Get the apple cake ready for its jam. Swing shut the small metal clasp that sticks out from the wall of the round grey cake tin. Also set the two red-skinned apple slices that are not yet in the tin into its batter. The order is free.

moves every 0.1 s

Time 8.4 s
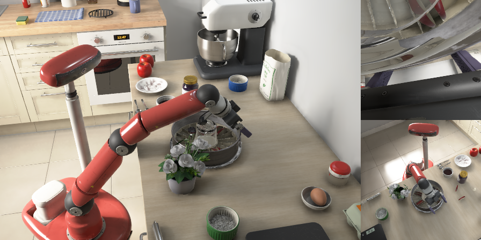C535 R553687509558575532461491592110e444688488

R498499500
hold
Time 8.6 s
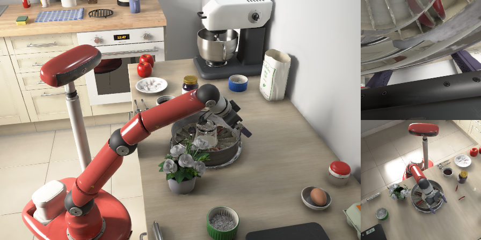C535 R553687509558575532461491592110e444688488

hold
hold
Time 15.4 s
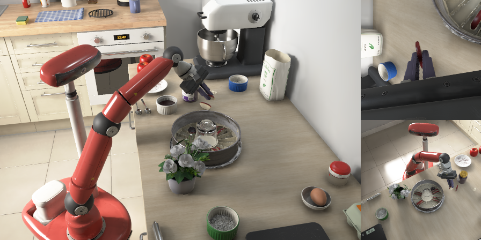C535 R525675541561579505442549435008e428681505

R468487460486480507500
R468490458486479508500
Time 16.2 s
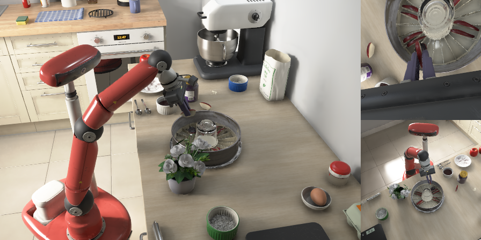C535 R503672508540591506484514402008e415675491

R483502463491479507500
R486502468492482506500
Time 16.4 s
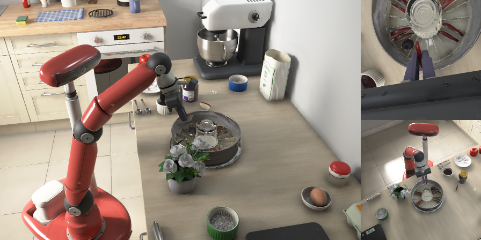C535 R499672499533594506502506400008e415675489

R490501477494486504500
R493500485495491503500
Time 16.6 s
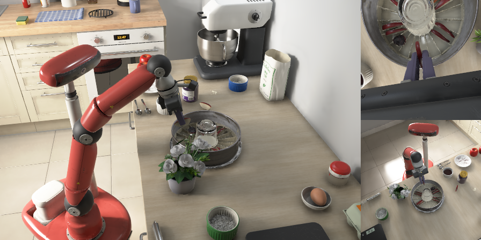C535 R498673494530595505511502401008e415675488

R496500492498495502500
hold
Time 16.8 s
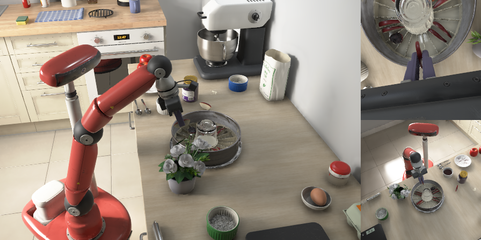C535 R497673493529596505514501401008e416675487

R498499499500500500500
hold
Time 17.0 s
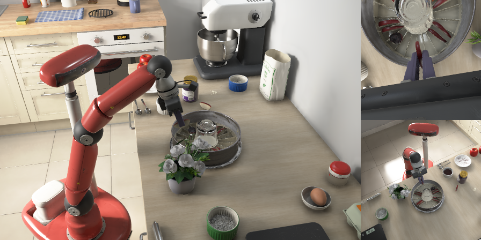C535 R497673493529596505513501401008e416675487

R499501500
R499510500499500503500
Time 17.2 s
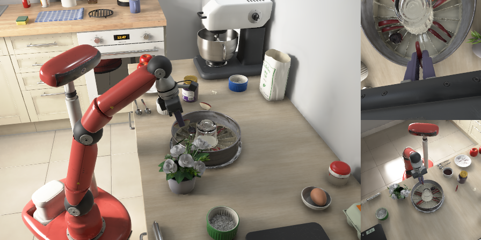C535 R497673493529596504513501401008e415675487

R499520500499500507500
R500529501498500510500
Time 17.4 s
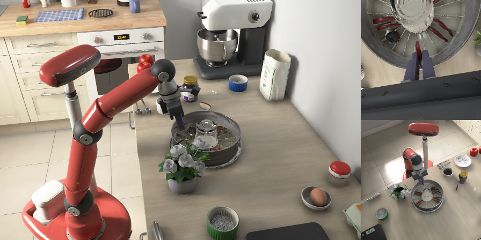C535 R497678493523597503513500401008e415675487

R501533500498500511500
R500529500499500509500
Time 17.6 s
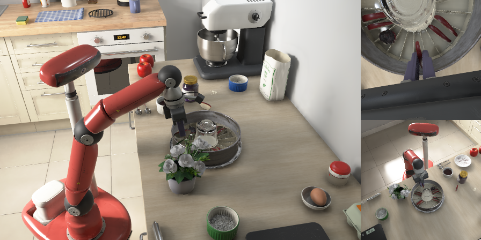C535 R498686493515599502513500401008e416675487

R500523500500500506500
R499518500500500504500
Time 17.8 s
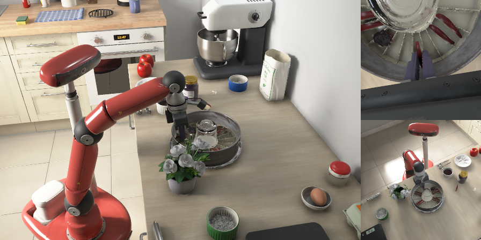C535 R498690493511599502513500401008e416675487

R499515500499500503500
R499508500499500502500
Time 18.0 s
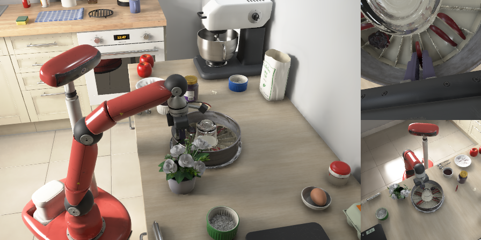C535 R498693493509600501513500401008e416675487

R499502500
hold
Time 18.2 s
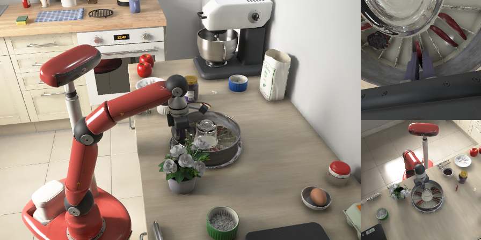C535 R498693493508600501513500401008e416675487

hold
hold
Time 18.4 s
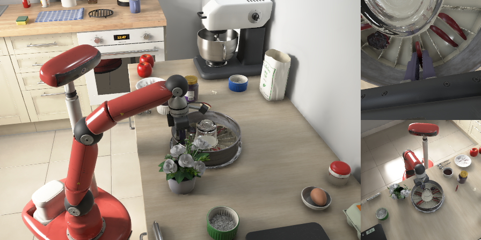C535 R498693493509600501513500401008e416675487

hold
R499499500500500500511
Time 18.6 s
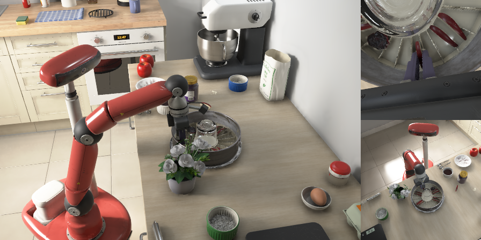C535 R498693493509600501513500401008e416675487

hold
hold
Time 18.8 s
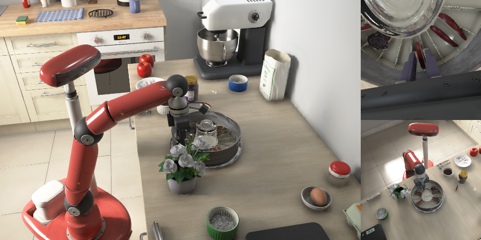C535 R498693493508600501513500401019e416675487

hold
R498493500501500498500
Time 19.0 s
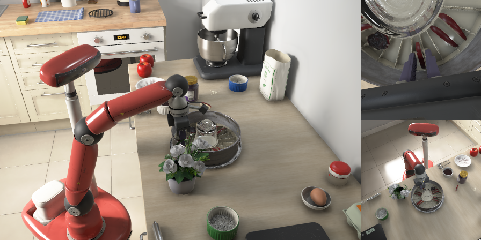C535 R498693493508600501513500401019e416675487

R498482499501500494500
R497470500502501491500
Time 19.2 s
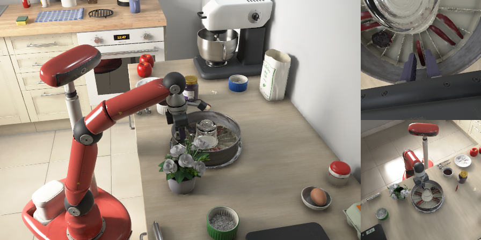C535 R498689493513599502513500401019e415675487

R498464502503503490500
R500466510505506491500
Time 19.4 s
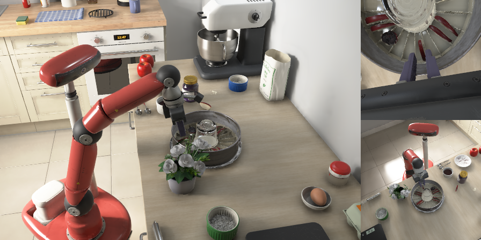C535 R498681494521598504511502401019e415675487

R502473521508511493500
R505481534510515495503
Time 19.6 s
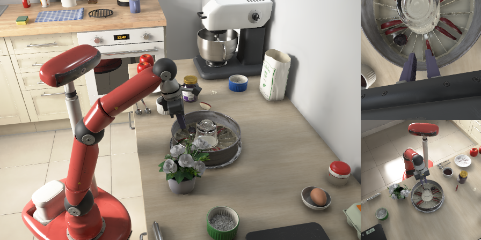C535 R499676499525596508502508400019e417675488

R508487544510516495500
R510493552510517496500
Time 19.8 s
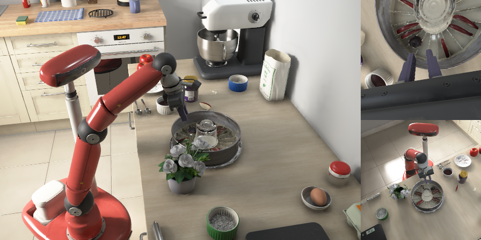C535 R501674509530595511491515401022e419676490

R511498555509516496500
R513503556509516497500
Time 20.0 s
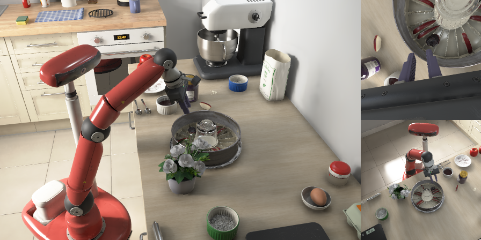C535 R504674520533593513480521404022e421677493

R514506556509515497500
R516509554509515498503
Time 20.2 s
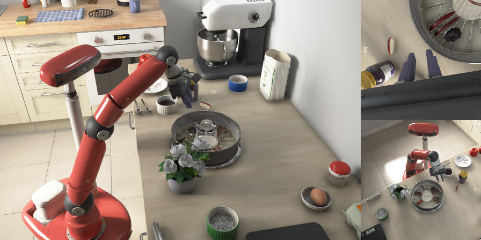C535 R507676532536592515470527409022e423678496

R518512553509515499500
R521515550510515500500
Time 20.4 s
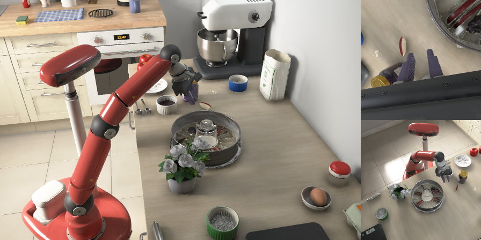C535 R511679543538591517460533414025e427680501

R522516545510514500500
R520515534509512500500
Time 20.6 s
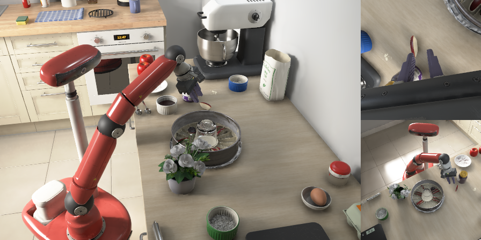C535 R516682552539590519452538421025e432683505

R516513524508509500500
R511509513505506500500
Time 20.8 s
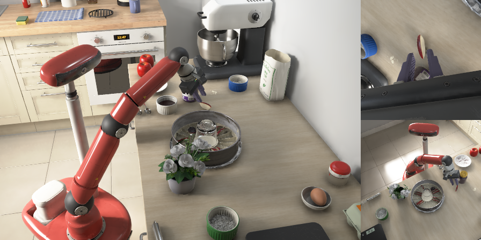C535 R519685556541589522447542426025e434685508

R505504505503503500500
R500500501501501500500
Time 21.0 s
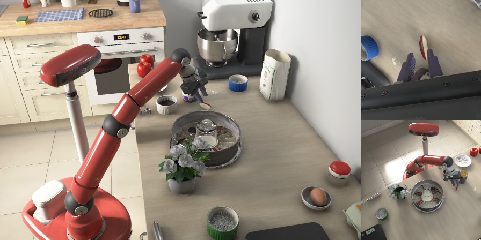C535 R520686557541589522446543428025e435685508

hold
hold
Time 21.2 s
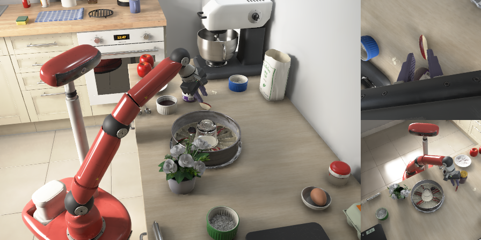C535 R520686557541589522446543428025e435685508

R501506501500500501500
R503512502499501503500
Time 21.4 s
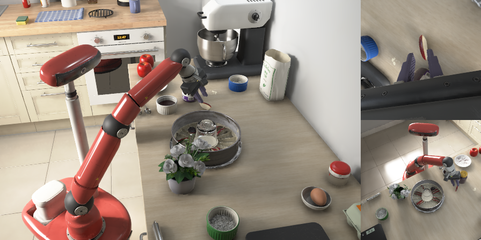C535 R521687557540589522445542428025e435685508

R505516502499501503500
R505516503499501503500
